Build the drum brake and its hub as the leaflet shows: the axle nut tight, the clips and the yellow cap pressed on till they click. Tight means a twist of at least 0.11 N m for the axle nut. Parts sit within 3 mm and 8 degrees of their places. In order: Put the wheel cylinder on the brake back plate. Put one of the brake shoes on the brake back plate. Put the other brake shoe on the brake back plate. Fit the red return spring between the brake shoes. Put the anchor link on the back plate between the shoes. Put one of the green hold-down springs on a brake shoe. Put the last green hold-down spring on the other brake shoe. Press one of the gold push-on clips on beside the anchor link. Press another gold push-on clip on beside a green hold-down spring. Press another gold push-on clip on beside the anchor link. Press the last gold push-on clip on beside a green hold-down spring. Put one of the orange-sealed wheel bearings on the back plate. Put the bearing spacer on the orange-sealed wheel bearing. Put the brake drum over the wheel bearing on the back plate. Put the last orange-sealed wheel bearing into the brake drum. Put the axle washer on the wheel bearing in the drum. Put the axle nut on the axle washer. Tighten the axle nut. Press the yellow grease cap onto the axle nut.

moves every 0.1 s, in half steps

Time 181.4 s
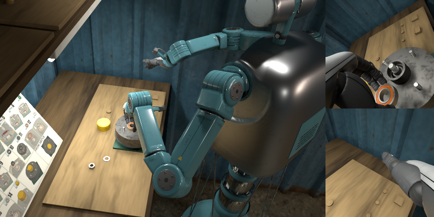C539 R497691531450583477488519597028t555604574i526640601m504654602e587649555 L486706474500600500539500408035t515479624i524429625m506429625e519681389

L508474590502528500500
L505498562502520500500
Ri500499500 L504518532502510500500
Ri500503496 L503518512502504500500
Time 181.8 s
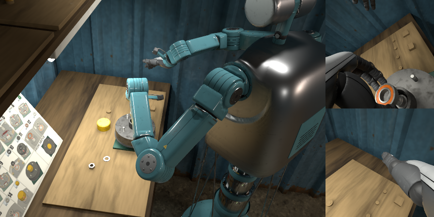C539 R497691532450583477488519597028t555604574i526640601m504654602e587649555 L487704488500600500525500403035t516479624i524429625m506429625e509681399

hold
hold
hold
Ri500499500 L500508500502500500500t500490499
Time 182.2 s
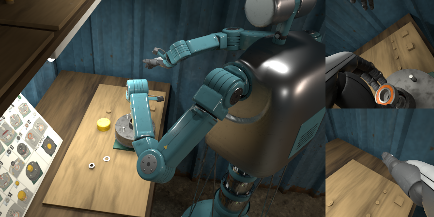C539 R497691531450583477488519597028t555604574i526641600m504654602e587649555 L488705488500600500525500403035t516479624i524429625m506429625e510681399

Ri501503497 L500516498504500500500
L500524498
L500526500e516514500
Ri500500499 L500522500
